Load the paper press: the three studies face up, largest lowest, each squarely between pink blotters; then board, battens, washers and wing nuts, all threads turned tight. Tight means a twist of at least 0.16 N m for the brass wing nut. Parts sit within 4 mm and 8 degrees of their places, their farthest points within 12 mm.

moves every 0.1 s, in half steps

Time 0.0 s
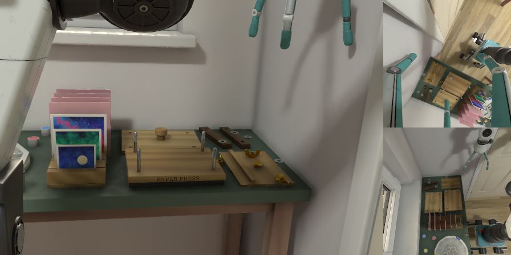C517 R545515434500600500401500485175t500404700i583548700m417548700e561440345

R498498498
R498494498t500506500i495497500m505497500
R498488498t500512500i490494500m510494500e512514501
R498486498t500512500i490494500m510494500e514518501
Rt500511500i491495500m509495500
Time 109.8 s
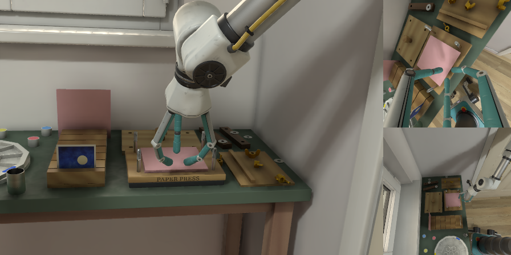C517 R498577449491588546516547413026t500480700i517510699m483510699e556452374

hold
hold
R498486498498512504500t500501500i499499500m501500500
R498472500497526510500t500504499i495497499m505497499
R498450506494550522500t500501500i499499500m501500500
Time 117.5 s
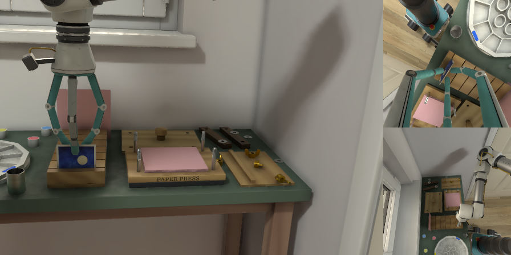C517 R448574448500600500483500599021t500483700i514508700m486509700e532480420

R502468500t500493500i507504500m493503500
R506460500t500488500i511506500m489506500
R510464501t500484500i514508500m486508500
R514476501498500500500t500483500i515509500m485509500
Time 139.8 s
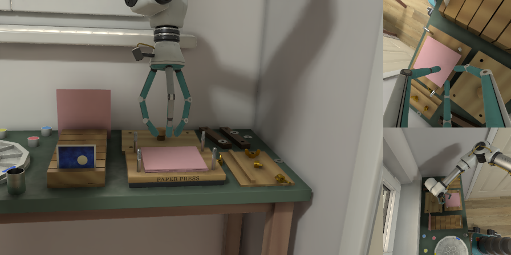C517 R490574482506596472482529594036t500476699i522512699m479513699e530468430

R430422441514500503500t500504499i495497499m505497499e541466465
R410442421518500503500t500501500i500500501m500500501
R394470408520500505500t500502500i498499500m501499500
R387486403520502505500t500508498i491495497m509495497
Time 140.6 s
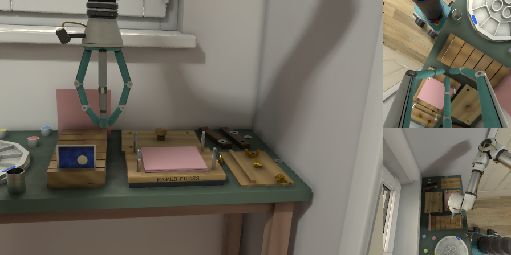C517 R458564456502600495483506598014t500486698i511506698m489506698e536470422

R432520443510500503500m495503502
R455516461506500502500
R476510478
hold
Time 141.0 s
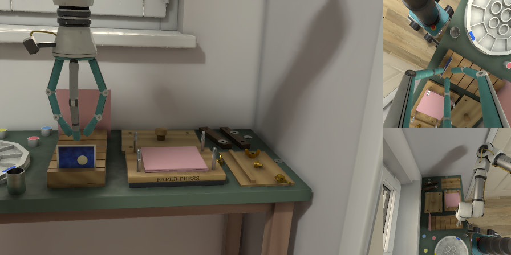C517 R449567448500600499483501598023t500482700i515509699m484509700e533475423

hold
hold
hold
R500502498
R500508498502502500500
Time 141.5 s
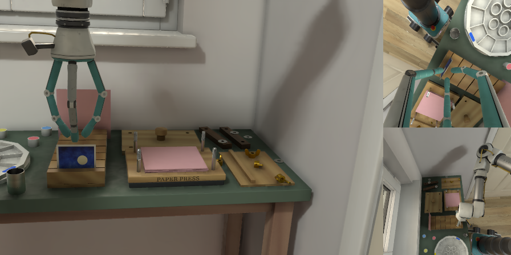C517 R448568448500600499483501598023t500482700i515509699m484509700e533475423

R500516500
R500524498
R498526498
R498524496
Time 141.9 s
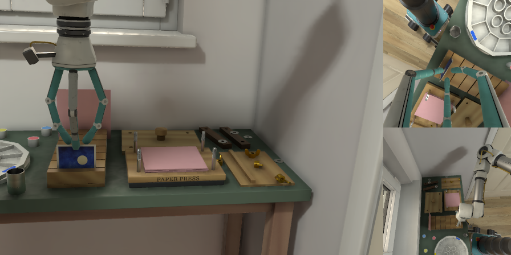C517 R448572448500600500484500599023t500482700i515509699m484509700e533477422

R498518496
R498512494
hold
hold
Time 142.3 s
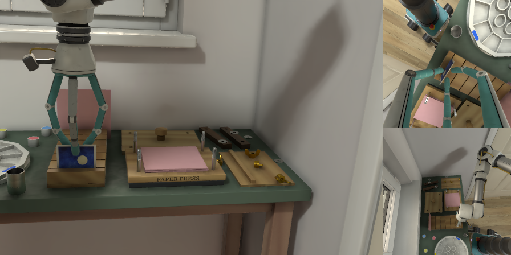C517 R448574448500600500484500599023t500482700i515509699m484509700e532478421

hold
Rt500503500i498499500m503499500
Rt500506500i497498500m504497500
Ri497498500m504497500
Rt500506500i497498500m504497500
Rt500506500i497498500m505498500
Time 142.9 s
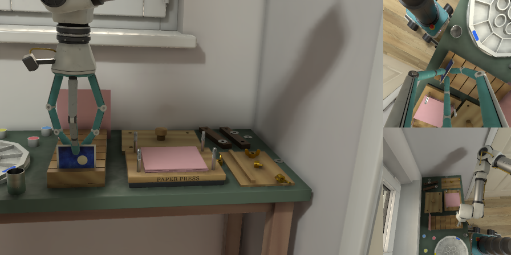C517 R448574448500600500484500599013t500488700i512507699m488506700e532478421

Rt500506500i497498500m505498500
Rt500506500i497498501m505498500
Rt500505500i497498501m505497500
Rt500500499i496497500m500499499
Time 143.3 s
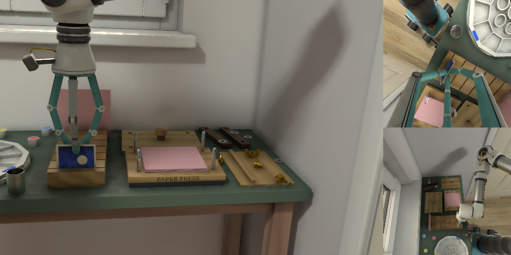C517 R448574448500600500484500599004t500494700i509506700m493505700e532478421

Ri494496499m499499499
Rt500507497i494496497m506495497
Rt500509498m508495498
Rt500509498m507495498
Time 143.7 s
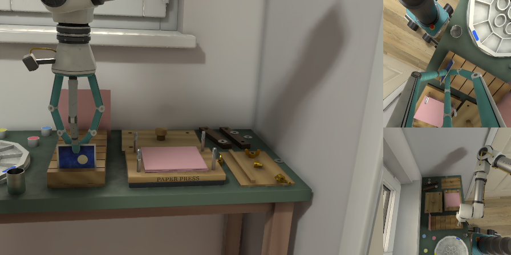C517 R448574448500600500484500599001t500494699i505504699m494504699e532478421

Rt500507498i497496498
Ri496495498m505494498
hold
hold
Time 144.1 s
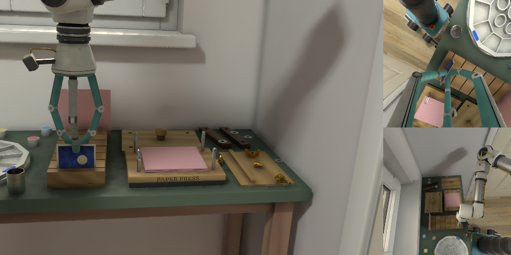C517 R448574448500600500484500599000t500495700i506505699m495505700e532478421

R498490500
R498478500
R498460500i497495498m504493497
R502442498
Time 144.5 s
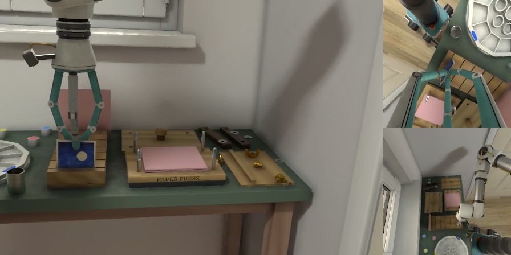C517 R449571448500600500484500599000t500495700i506505699m495505700e533477421

R516432503502498498500
R537430511506496498500
R571440521512492497500
R600450531516486497500e570432419
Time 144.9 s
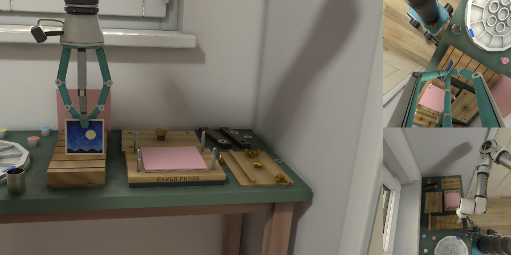C517 R454560450500600503481497598000t500495700i506505699m495504699e538470418

R618460537520482495500e571430403
R621466541525476492500
R613474546532464480500
R601482549538452469500
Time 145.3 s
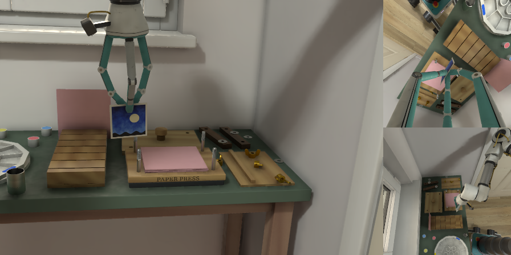C517 R475554458503598518468484593000t500495700i506505699m495504699e549460402

R581492550543444459500
R565500547545440455500
R553506542544438451500
R546510535542436449500
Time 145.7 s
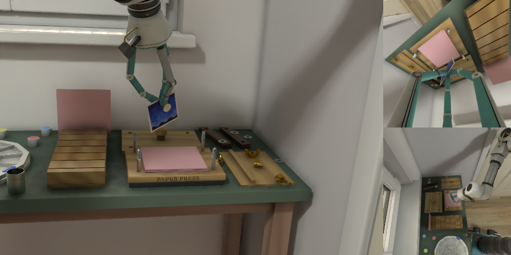C517 R489553469516588545433476571000t500495700i506505699m495504699e552460394

R536514525540434445500
R529516512536432441500i495496498m506495498
R520520497531432434500e501512480
R509520485525432428500e499514490
